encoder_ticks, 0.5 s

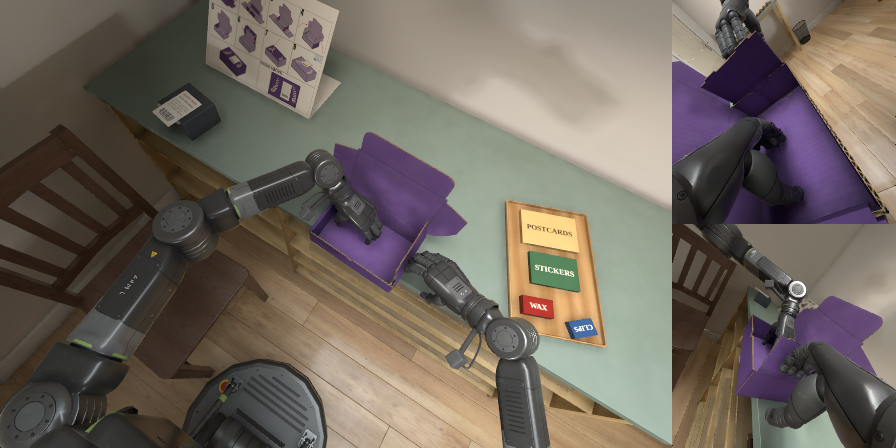R joints 83 51 -67 87 120 -51 -46, 587 -150 893, 13 39 -91, 36 84 41, 56, tips 15 7 125, 21 77 125, 4 80 126, -12 80 121, -27 83 109. L joints 93 15 -80 46 112 -71 -62, 641 41 817, 1 0 -100, -4 100 0, 72, tips 15 -4 125, 21 -91 126, 3 -91 125, -13 -94 122, -28 -94 108. Torso joints 173. Base. Camera 319 -62 1602, 37 18 -91, 54 -84 5
2998,2623,1283,3033,3409,1466,1527,56,15,7,125,21,77,125,4,80,126,-12,80,121,-27,83,109,3111,2214,1136,2574,3319,1235,1345,72,15,-4,125,21,-91,126,3,-91,125,-13,-94,122,-28,-94,108,173,0,0,2048

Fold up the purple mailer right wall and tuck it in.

3034,2441,1271,2770,3470,1260,1290,52,15,14,125,21,82,125,4,80,125,-12,80,121,-28,82,109,3104,2211,1129,2569,3314,1235,1342,76,15,-2,125,21,-92,126,4,-93,126,-13,-94,122,-28,-95,107,171,0,0,2048
